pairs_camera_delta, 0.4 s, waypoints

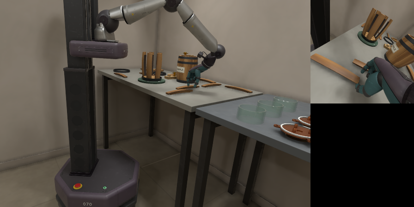R 217 -111 1188, -20 96 19, -58 -27 76, 22, tips 15 21 124, 15 72 125, 6 44 74, -10 40 66, -21 39 60. Base. Camera 1073, 6 -95 -29

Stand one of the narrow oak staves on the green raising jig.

position x=-3 y=+24 z=+8 grip=+1 thumb thumb_x=+0 thumb_y=-1 thumb_z=+0 index index_x=+0 index_y=+1 index_z=+0 middle middle_x=+0 middle_y=+0 middle_z=+0 ring ring_x=+0 ring_y=+0 ring_z=+0 little little_x=+0 little_y=+0 little_z=-1 | base forward=+0 left=+0 turn_left=+0.0
